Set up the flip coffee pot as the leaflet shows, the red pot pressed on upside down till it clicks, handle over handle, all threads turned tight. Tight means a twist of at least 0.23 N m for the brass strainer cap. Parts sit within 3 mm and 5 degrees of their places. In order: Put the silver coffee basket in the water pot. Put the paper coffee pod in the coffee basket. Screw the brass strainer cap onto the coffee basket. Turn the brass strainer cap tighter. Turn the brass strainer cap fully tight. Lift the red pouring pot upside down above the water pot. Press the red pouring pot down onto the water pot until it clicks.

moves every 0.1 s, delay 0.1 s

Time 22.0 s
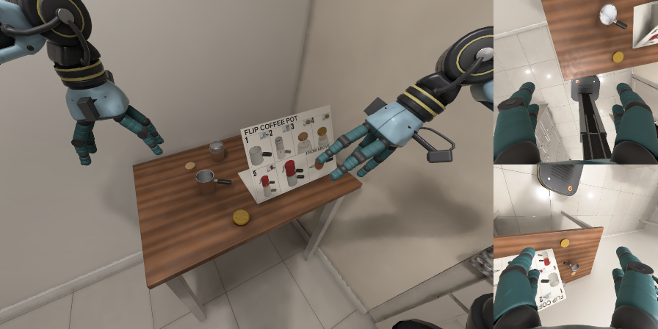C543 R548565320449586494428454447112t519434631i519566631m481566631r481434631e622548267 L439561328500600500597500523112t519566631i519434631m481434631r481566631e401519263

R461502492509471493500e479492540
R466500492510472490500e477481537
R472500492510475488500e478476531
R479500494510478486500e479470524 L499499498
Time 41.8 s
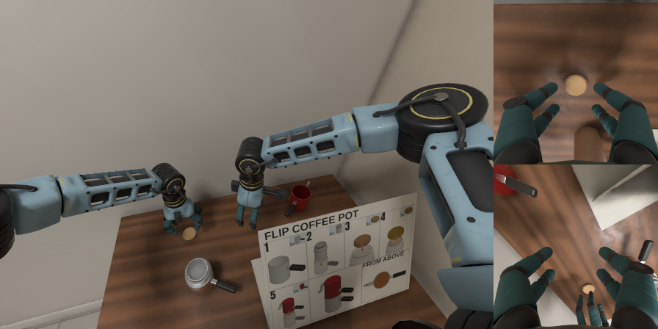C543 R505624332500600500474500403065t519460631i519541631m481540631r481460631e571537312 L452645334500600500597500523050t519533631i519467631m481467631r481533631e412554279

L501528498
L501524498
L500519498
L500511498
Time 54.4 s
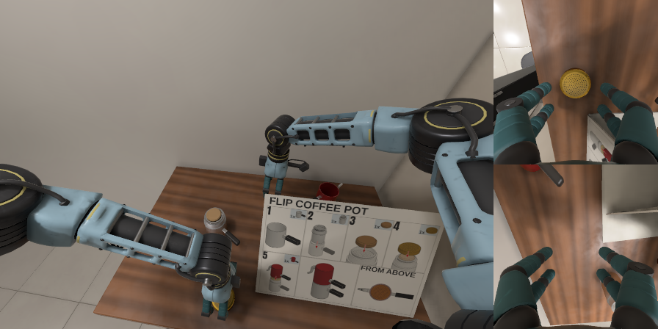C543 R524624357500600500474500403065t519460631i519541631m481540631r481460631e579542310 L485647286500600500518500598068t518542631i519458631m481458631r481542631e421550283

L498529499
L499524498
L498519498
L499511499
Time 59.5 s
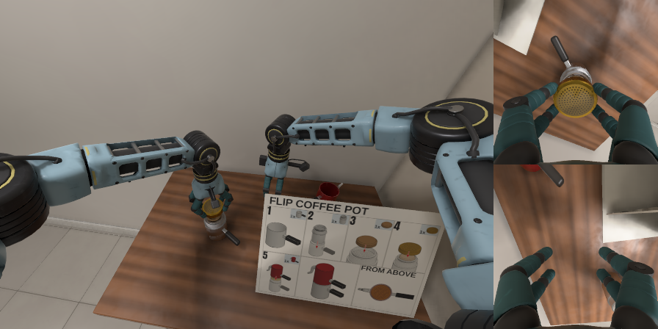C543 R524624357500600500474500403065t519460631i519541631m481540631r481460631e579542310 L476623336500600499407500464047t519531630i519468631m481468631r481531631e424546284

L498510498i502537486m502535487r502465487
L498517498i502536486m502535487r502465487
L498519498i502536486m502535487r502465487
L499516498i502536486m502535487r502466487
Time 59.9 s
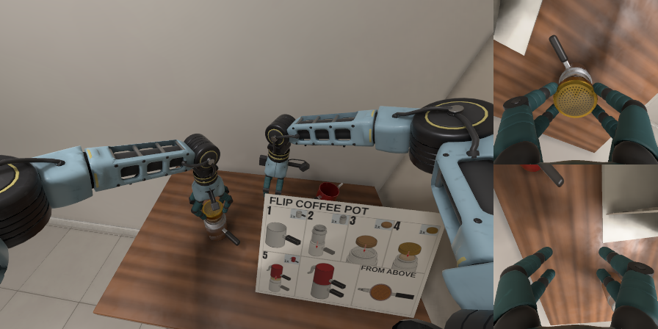C543 R524624357500600500474500403065t519460631i519541631m481540631r481460631e579542310 L475625336500600499407500464047t519531630i519468631m481468631r481531631e424547284

L500512498i502536486m502535487r502466487
L500508498i502536486m502535487r502466487
L500506499501500500500i502536486m502535487r502466487
L499504499i502536486m502535487r502466487
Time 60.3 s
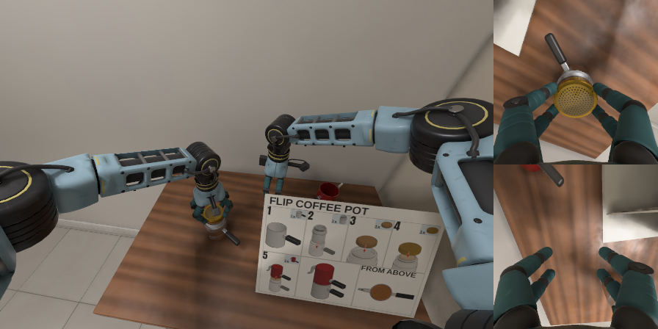C543 R524624357500600500474500403065t519460631i519541631m481540631r481460631e579542310 L475631336500600499407500464047t519531630i519468631m481468631r481531631e425550284

Li502536486m502535487r502466487
Li502536486m502534487r502465487
Li502536486m502535487r502465487
Li502536486m502535487r502465487
Li502536486m502535487r502465487
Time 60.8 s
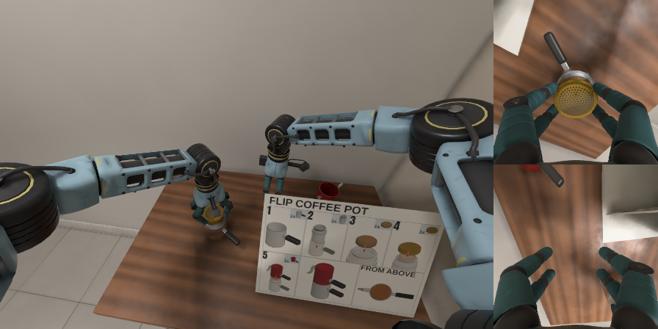C543 R524624357500600500474500403065t519460631i519541631m481540631r481460631e579542310 L475632336500600500407500464047t519531630i519468631m481468631r481531631e425550285

L499502498500504500500i502536486m502534487r502465487
L499504498500523500500i502536486m502534487r502465487
L500506498500545500500i502536486m502534487r502465487
L500506499500560500500i502536486m502534487r502465487
L500506498500566501500i502536486m502534487r502465487
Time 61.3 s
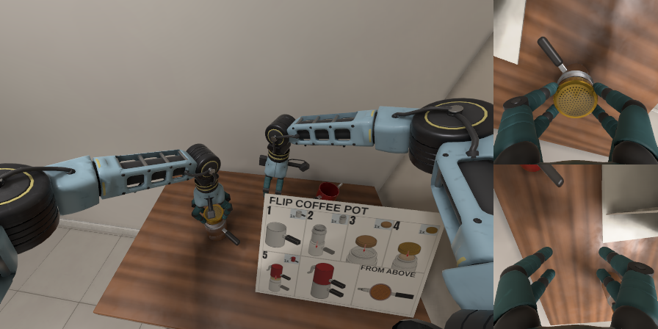C543 R524624357500600500474500403065t519460631i519541631m481540631r481460631e579542311 L475632336500600500402500478047t519531630i519468631m481468631r481531631e424551285

L500506498500568501500i502536486m502534487r502465487
L500505498500569501500i502536486m502534488r502465487
L500505498499569500500i502535486m502534488r502465487
L500505498500569500500i502535486m502533488r502465487e502505501
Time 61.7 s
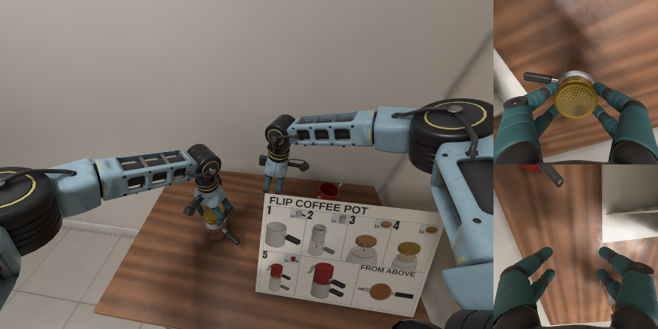C543 R524624357500600500474500403065t519460631i519541631m481540631r481460631e579542311 L475632337500600500421500561046t519531630i519469631m481469631r481532631e424552285

L500505498500569500500i502535486m502533488r502465487e501503500
L500505498500569501500i502535487m503533488r502465487e502504500
L500505498500569501500i502535487m503533488r503465487e503505501
L500505498500569501500i503535487m503533488r503465487e500505499
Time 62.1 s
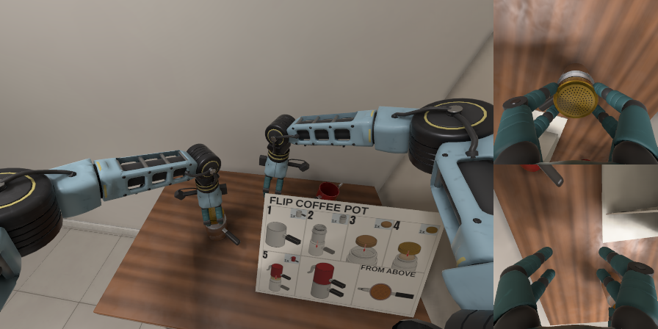C543 R524624357500600500474500403065t519460631i519541631m481540631r481460631e579542311 L476632337500600500491500600047t519531630i519468630m481469631r481532631e424553285

L500505497500569500500i503535487m503533488r503465487e499505499
L500505497500569500500i503535487m503534488r503465487e500506500
L500505497500569500500i503535487m503533488r503465487e500505500
L499505497500569500500i503535486m503533488r503465487e500505500
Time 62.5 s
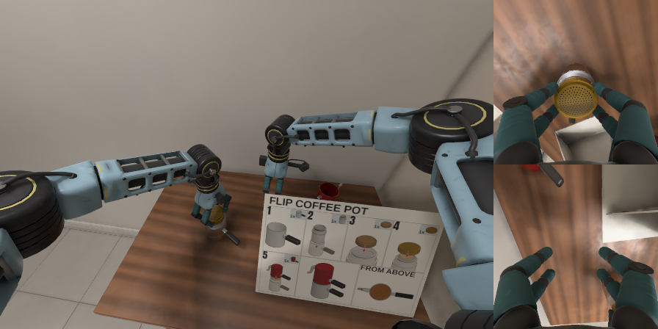C543 R524624357500600500474500403065t519460631i519541631m481540631r481460631e579542311 L476633336500600500567500574047t519531630i519468630m481469631r481532631e424554285

L499505497500569500500i503535486m503533488r503465487e500505500
L499505497500569500500i503535486m503533488r503465487e502504501
L499505497500569500500i503536486m503534488r503465487
L499505497500569500500i503536486m503534488r503465487
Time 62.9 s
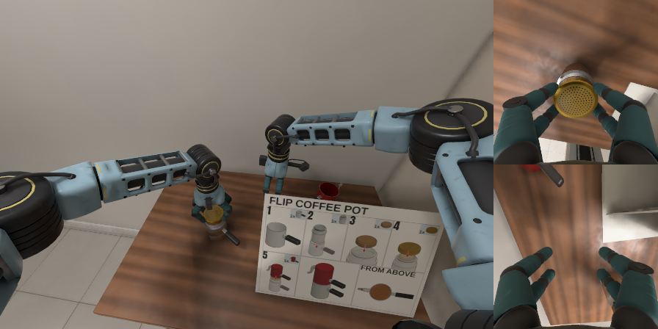C543 R524624357500600500474500403065t519460631i519541631m481540631r481460631e579542311 L475633336500600500599500511047t519531630i519468630m481469631r481532631e424554284

L499505497500569500500t499479495i503536486m503534488r503464487
L499505497500569500500i503536486m503534488r503464487
L498505498500569500500i503536486m503534488r503464487
L498505498500569500500i503536486m503534487r503464486
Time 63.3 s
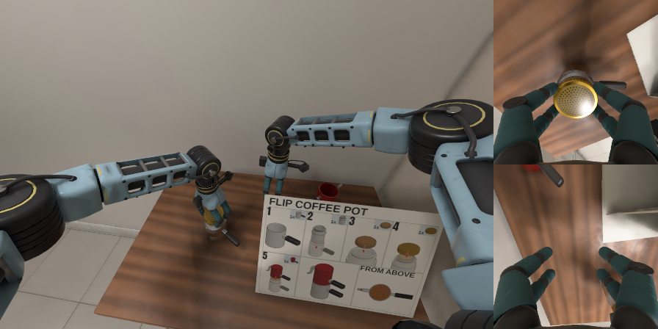C543 R524625357500600500474500403065t519460631i519541631m481540631r481460631e579542311 L475633336500600500569500427047t519531630i519468630m481469631r481531631e423555284

L498505498500568500500i503536486m503534487r503464486
L498505498500568501500i503536486m503534487r503464486
L498505498500569501500i503536486m503534487r503464486
L498505498500565500500i503536486m503534487r503464486
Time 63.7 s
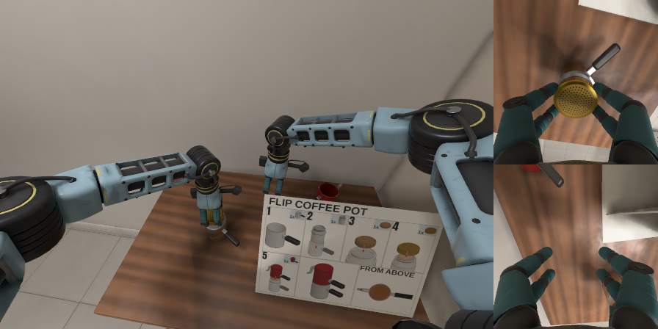C543 R524625357500600500474500403065t519460631i519541631m481540631r481460631e578542311 L475633336500600500494500400047t519531630i519468630m481469631r481531631e423556284

L498505498499546500500i503536486m503534487r503464486
L498505498499524500500i503536486m503534487r503464486
Li503536486m503534487r503464486
Li503536486m503534487r503464486
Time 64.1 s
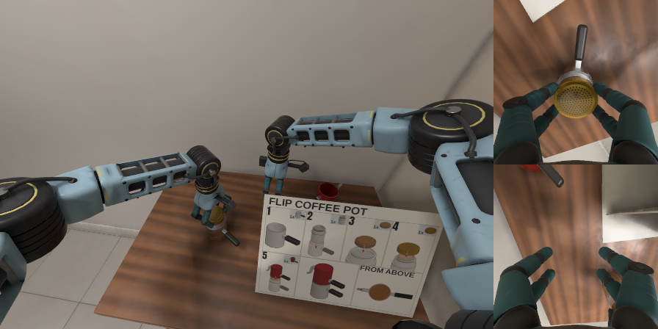C543 R524625357500600500474500403065t519460631i519541631m481540631r481460631e578542311 L475633337500600500439500421047t519531630i519468630m481469631r481531631e423557284

L498505498500501500500i503536486m503534487r503464486
Li503536486m503534487r503464486
L498503498t499489498i502520495m502518495r502481495
L498500498t500500501i500499500m500499500r500500501
L498498498t500502500i500498500m500498500r500502500
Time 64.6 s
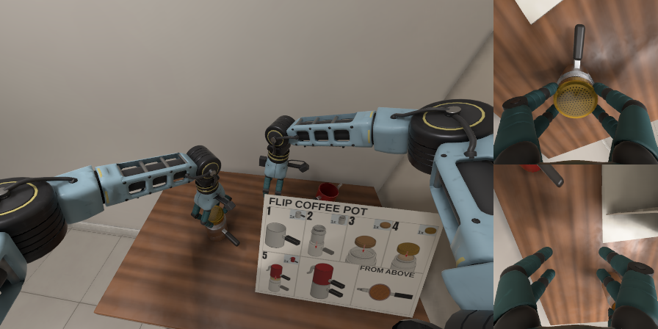C543 R524625357500600500474500403065t519460631i519541631m481540631r481460631e578542311 L475633337500600500437500422047t519531630i519468630m481468631r481532631e423557284

Lt500504500i500497500m500497500r500504500
L499498498500487500500t500506500i500495500m500495500r500506500
L499499498500465500500t499507500i500495500m500495500r500506500
L499499498500445500500t499504500r500504500
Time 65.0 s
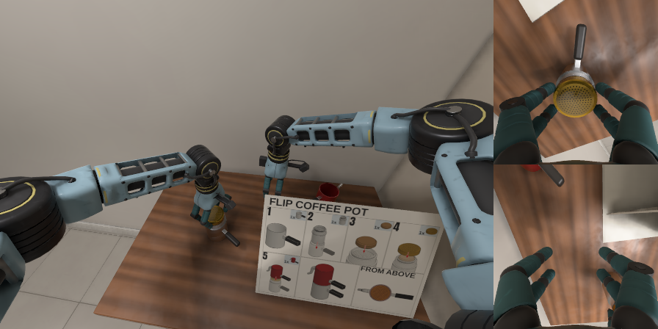C544 R524625357500600500474500403065t519460631i519541631m481540631r481460631e579542310 L475633336500600500444500417057t519536631i519463630m481463631r481536631e423556283

L499499499500435500500i500499500
L500499499500431500500e503496501
L500500499500430500500
L500500498501430500500
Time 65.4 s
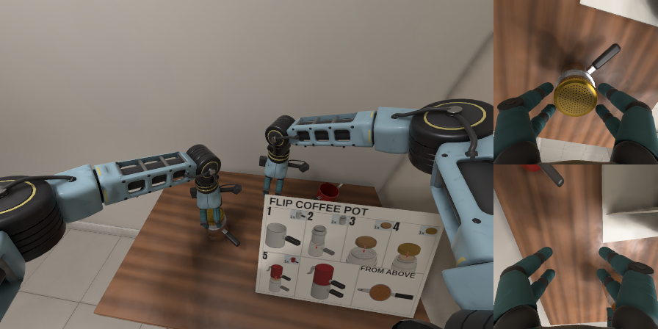C543 R524625357500600500474500403065t519460631i519541631m481540631r481460631e579542310 L475633336500600499518499402062t518539631i519461630m481461631r481539631e423556284

L499499498501430500500
L499499498501431500500
L499499499500431500500
L499500499500430500500
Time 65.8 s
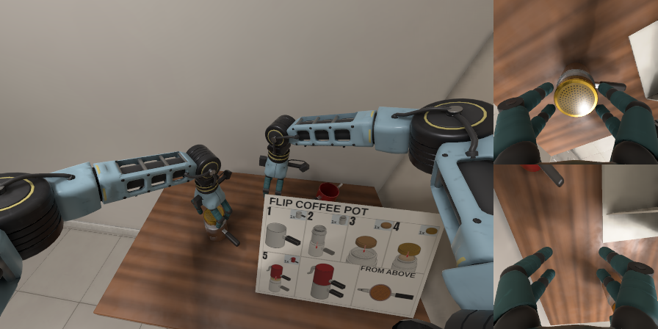C543 R524625357500600500474500403065t519460631i519541631m481540631r481460631e579542310 L475633336500600500579500439062t518539631i519461630m481461631r481539631e423554284

L500500499500430500500
L500500498500430500500
L500499498500431500500
L499499498501431500500
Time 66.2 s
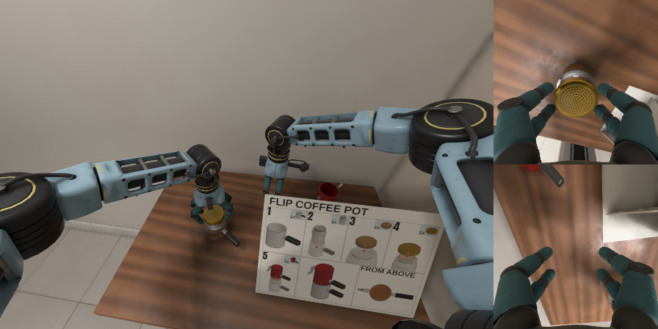C543 R524625357500600500474500403065t519460631i519541631m481540631r481460631e579542310 L475633336500600500596500529062t518539631i519461630m481461631r481539631e424554284

L499499498501430500500
L499500499500430500500e502496500
L499500499500430500500
L500499499500430500500
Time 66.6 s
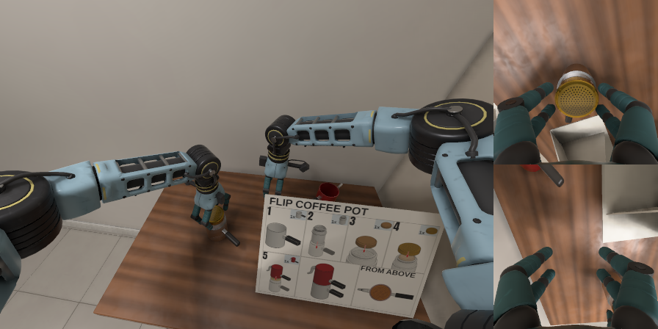C543 R524625357500600500474500403065t519460631i519541631m481540631r481460631e579542310 L475633336500600500542500591062t518539631i519461630m481461631r481539631e424554284

L500499499500430500500
L500499498500431500500
L499499499500431500500
L499499498500431500500
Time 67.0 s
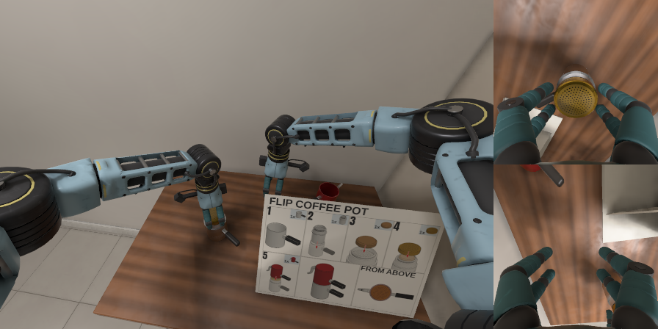C543 R524624357500600500474500403065t519460631i519541631m481540631r481460631e579542310 L475632336500600500461500592062t518539631i519461630m481461631r481539631e424552284

L499500499500430500500
L500500498500430500500
L500500499500430500500
L499499499500430500500e503495501
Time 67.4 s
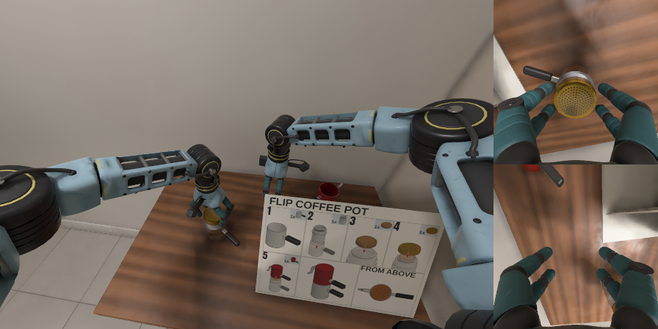C543 R524625357500600500474500403065t519460631i519541631m481540631r481460631e579542310 L475633336500600500405500532062t518539631i519461630m481461631r481539631e425552284

L499499499500431499500
L499499498501443499500
L499500498500465500500
hold
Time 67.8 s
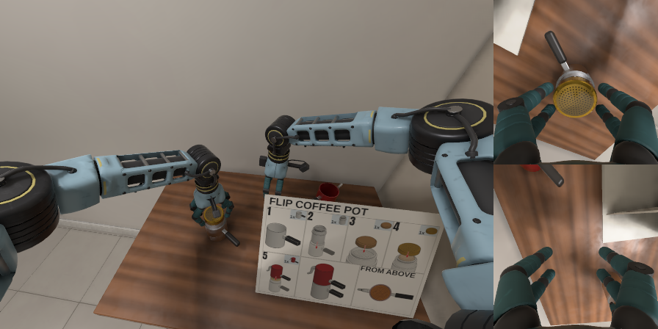C543 R524625357500600500474500403065t519460631i519541631m481540631r481460631e579542310 L475633336500600500407500463062t518539631i519461630m481461631r481539631e425550284

hold
hold
hold
L500499498t500494500i500506500m500505500r500495500
hold
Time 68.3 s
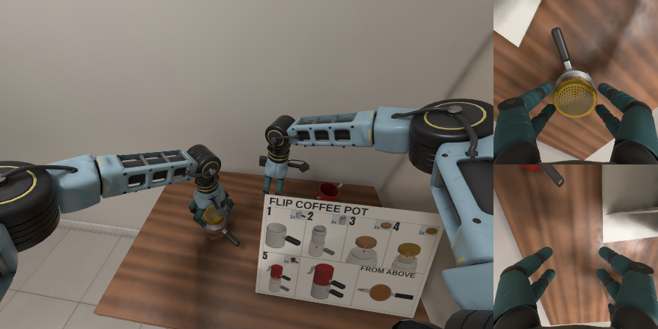C543 R524625357500600500474500403065t519460631i519541631m481540631r481460631e579542310 L475633336500600499413500451062t518539631i519461630m481461631r481539631e425550284

L500499498m500505500r500495500
Lt500495500i500505500m500505500r500495500
Li500500501m500500501r500495500
Lt500500501r500499500
Lt500487498i500522496m500522496r500479496
Lt500473491i500543483m500544483r500460484
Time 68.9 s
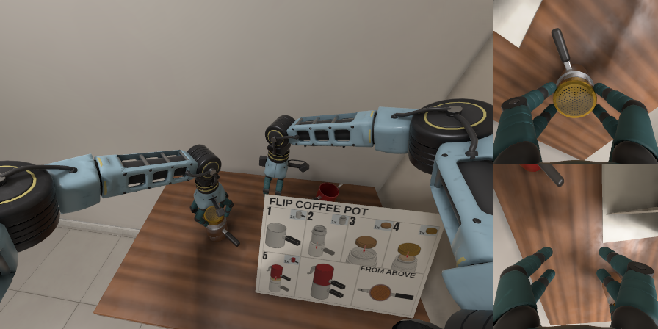C543 R524625357500600500474500403065t519460631i519541631m481540631r481460631e579542310 L475633336500600499413500451052t518533631i519464631m481464631r481533631e425550285

L500501499t500463484i500554470m500555470r500448472
L500503499500504500500t500467486i500549474m500550474r500452475
L499504498500523500500t499472490i500544480m500545480r500456480
L499506498500546500500t499476492i500539483m500540483r500461483
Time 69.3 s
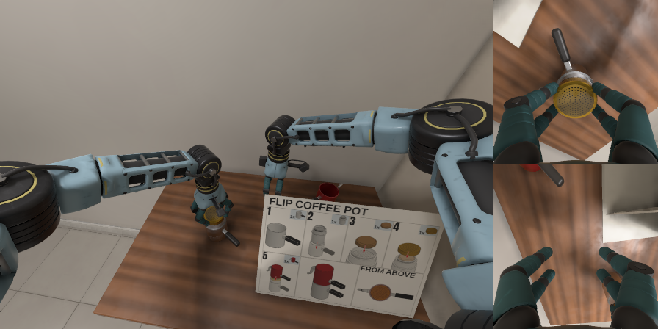C543 R524625357500600500474500403065t519460631i519541631m481540631r481460631e579542310 L475633336500600500412500452044t520529630i519469631m481467631r481531631e426550285

L499506498500562500500t499479494i500536486m500537486r500464486
L500506498500568500500t499481495i500533488m500534488r500467488
L500506498500570500500i500532489m500533489r500468489
L500506498500571500500t499482495i500531489m500532489r500469489
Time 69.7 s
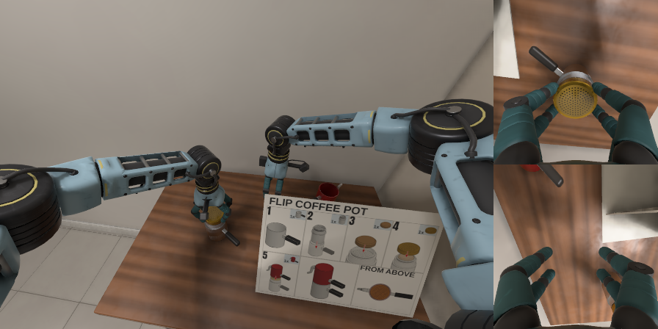C543 R524625357500600500474500403065t519460631i519541631m481540631r481460631e579542311 L475633336500600500400500502045t520529630i519469631m481467631r481531631e425551285

L500506498500571500500
L500506498499571501500
L500505498500571501500t498480494i501533488m501534488r501466488
L500505498500571501500t498478494i501534487m501535487r501464487
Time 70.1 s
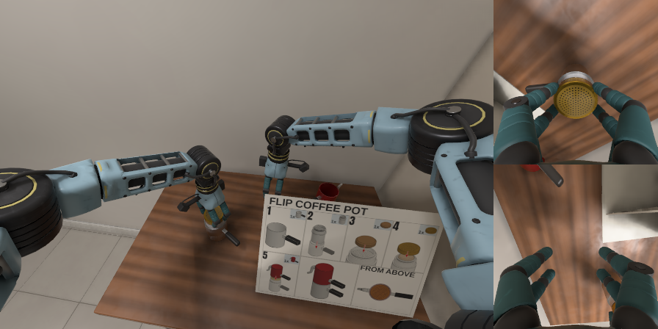C543 R524625357500600500474500403065t519460631i519541631m481540631r481460631e579542311 L475633337500600500443500582045t520530630i519469631m481468631r481532631e425553285

L500505498500571500500i501535487m501536487r501463487
L500505498499570500500t499477493i501536486m501537486r501462486
L500505497500570500500i501536486m501537486r501463486
L500505497500571500500i501536486m501537486r501463486
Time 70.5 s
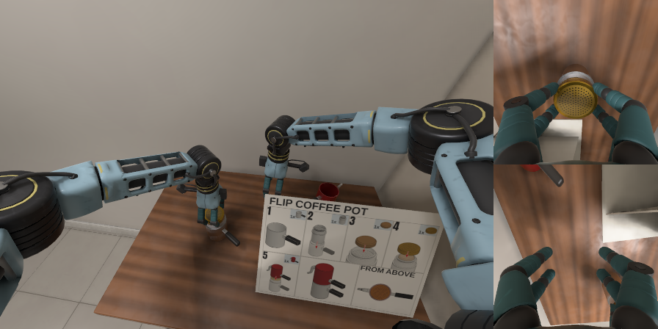C543 R524625357500600500474500403065t519460631i519541631m481540631r481460631e579542311 L475633337500600500524500597045t519530630i519469631m481468631r481532631e424554285

L500505497500571500500i501535486m501537486r501463486
L500505497500571501500
L500505497500570501500
L499505497500571500500
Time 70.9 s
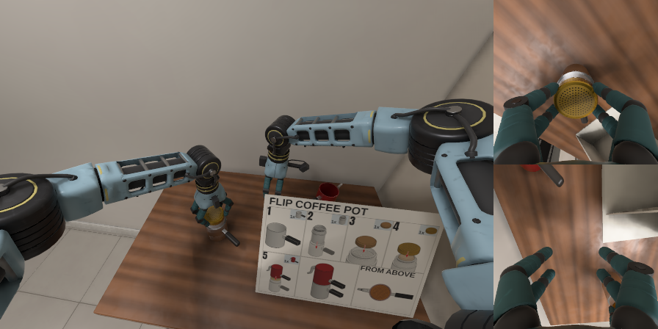C543 R524625357500600500474500403065t519460631i519541631m481540631r481460631e579542311 L475633337500600500588500547045t520530630i519469631m481468631r481532631e424555284

L499505497500571500500e502502501
L499505497500571500500t499478494i501535487m501536487r501463487
L499505497500570500500i501535487m501536487r501464487
L499505497500570500500i501535487m501536487r501464487
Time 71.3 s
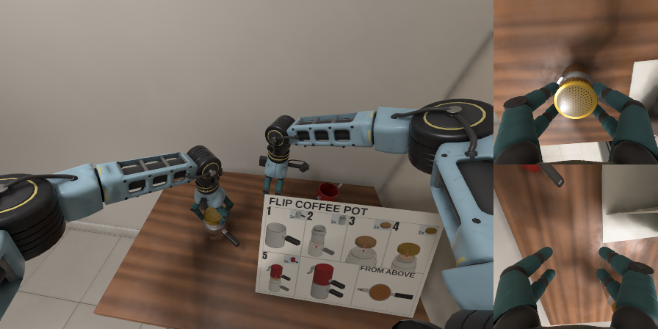C543 R524625357500600500474500403065t519460631i519541631m481540631r481460631e579542311 L475634337500600500597500475045t520530630i519469631m481468631r481532631e424555284

L499505497500571500500i501535487m501536487r501464487
L498505497500571501500i501535487m501536487r501463487
L498505497500571501500i501535487m501536487r501464487
L498505498500570500500i501535487m501536487r501464487
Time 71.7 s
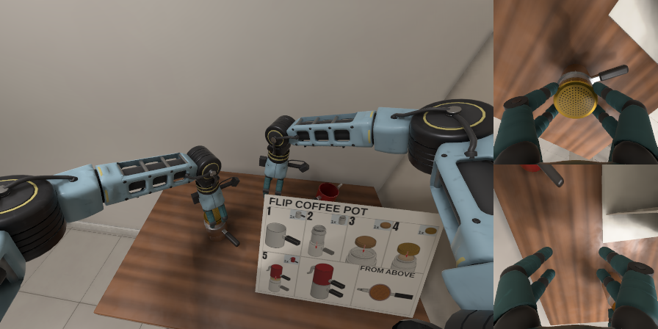C543 R524625357500600500474500403065t519460631i519541631m481540631r481460631e579542311 L476634336500600500536500407045t520530630i519469631m481468631r481532631e424556284

L498505498500570500500i502535487m502536487r502464487
L498505498500567500500i502535487m502536487r502464487
L498505498500548500500i502535487m502536487r502464487
Li502535487m502536487r502464487
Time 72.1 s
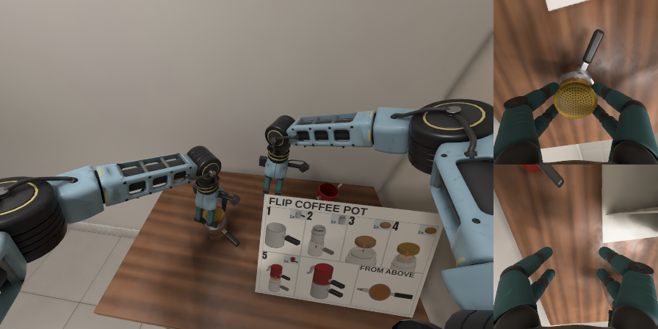C543 R524625357500600500474500403065t519460631i519541631m481540631r481460631e578542311 L475634336500600500464500407045t520530630i519469631m481468631r481532631e423556284

Li502535487m502536487r502464487
Li502535487m502536487r502464487
Li502535487m502536487r502464487
Li502535487m502536487r502464487
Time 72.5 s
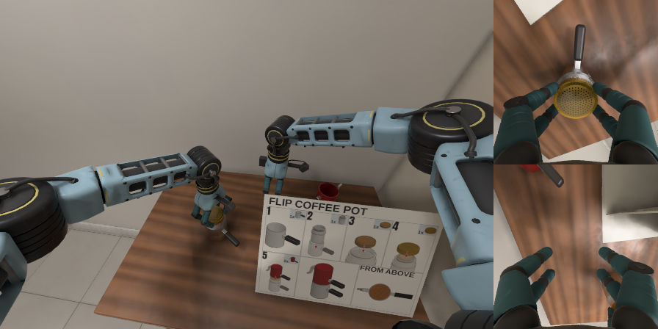C543 R524625357500600500474500403065t519460631i519541631m481540631r481460631e578542311 L475634336500600500437500422045t520530630i519469631m481468631r481532631e423557284

L498503498t499489498i501518496m501519496r501481496
L498500498t500499500i500499500m500499500r500501500
L498498498t500502500i500498500m500498500r500502500
Lt500504500i500497500m500497500r500504500
L499498498500488500500t500507500i500495500m500495500r500506500
L500499498500465500500t499508501i500494500m500495500r500506500
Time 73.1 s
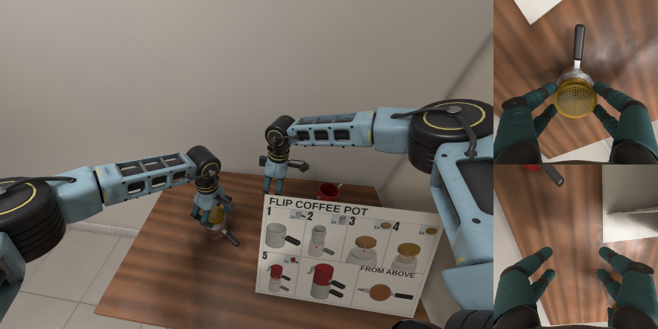C543 R524625357500600500474500403065t519460631i519541631m481540631r481460631e579542310 L475633336500600500437500422051t520533630i519466631m481464631r481534631e423556284

L500499498500444500500t499505501r500504500
L500500498500433500500i500498500m500499500
L499500499500430500500e504497502
L499500499500430500500
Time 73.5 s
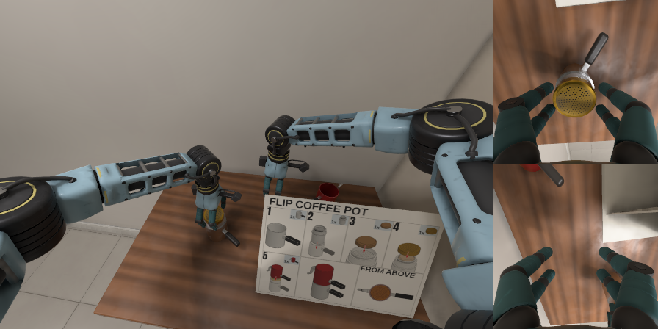C543 R524625357500600500474500403065t519460631i519541631m481540631r481460631e579542310 L475633336500600500487500401063t519540631i519461631m481460631r481539631e423556284

L499499499500429500500
L500498498501429500500
L500499498501429500500
L499500498500429500500
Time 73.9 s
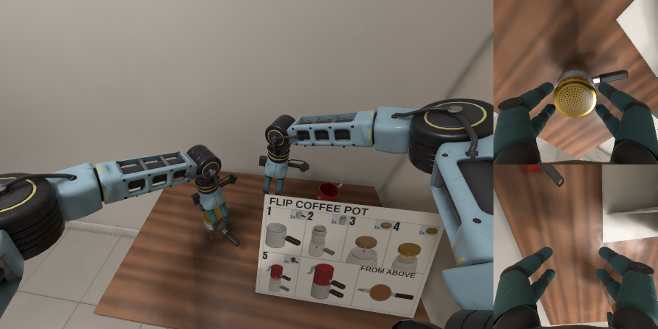C543 R524625357500600500474500403065t519460631i519541631m481540631r481460631e579542310 L475633336500600500566500425063t519539631i519461631m481460631r481539631e424555284

L499500499500442500500
L499500499500465500500
hold
hold
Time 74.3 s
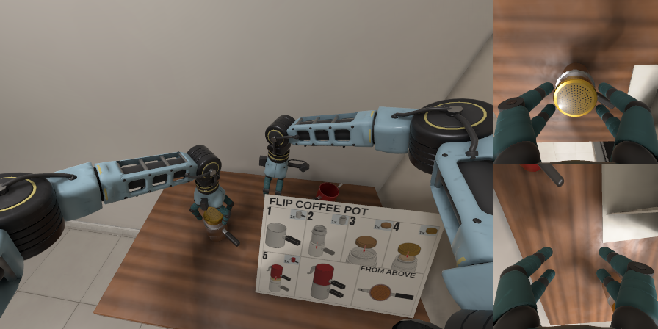C543 R524625357500600500474500403065t519460631i519541631m481540631r481460631e579542310 L475633336500600500598500482063t519539631i519461631m481460631r481539631e424555284

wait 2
L500499499t500495500i500505500m500505500r500495500
L500499500
Lt500495500i500505500m500505500r500495500
L500500500t500495500i500505500m500505500r500495500
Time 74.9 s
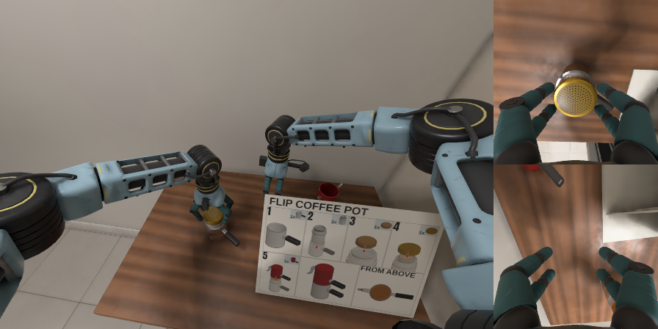C543 R524625357500600500474500403065t519460631i519541631m481540631r481460631e579542310 L476633336500600500599500488057t519536631i519463631m481463631r481537631e424554284

Lt500495500i500505500m500505500r500495500
Li500505500m500501500r500495500
Lt500493499i500511499m500512499r500489499
Lt500479494i500533490m500533490r500468490
L499503499t500467487i500549476m500550476r500452477
L499506499500503500500t500466486i500550474m500550474r500451474
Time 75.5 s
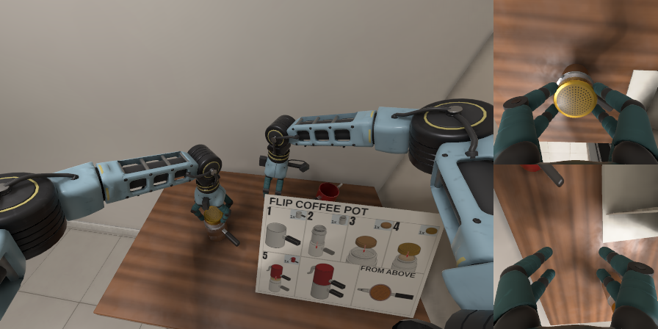C543 R524625357500600500474500403065t519460631i519541631m481540631r481460631e579542310 L476633337500600500599500488048t519531631i519467631m481467631r481532631e424555284

L499510498500519500500t499471489i500545479m500546479r500455479
L499513499500537500500t499474491i500541482m500541482r500460482
L499514499500551500500t499477493i500538485m500538485r500463486
L499513499500556500500t499478494i500536487m500536487r500466487
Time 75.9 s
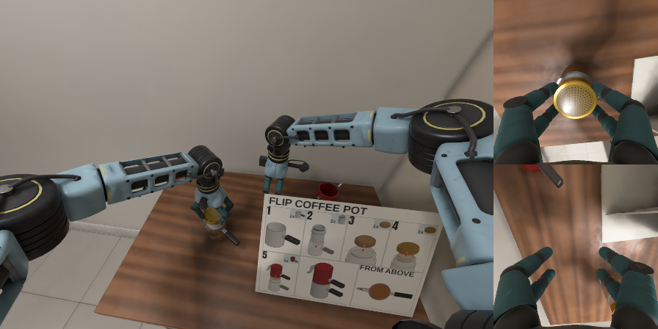C543 R524625357500600500474500403065t519460631i519541631m481540631r481460631e578542311 L475634338499600500593501463045t520530630i519468631m481468631r481531630e425556285

L499513499499558500500t499479494i500535488m500535488r500467488
L499513499499558500500t499480494i500534488m500534488
L499512499499558500500m500533489r500468489
L499511499499556500500
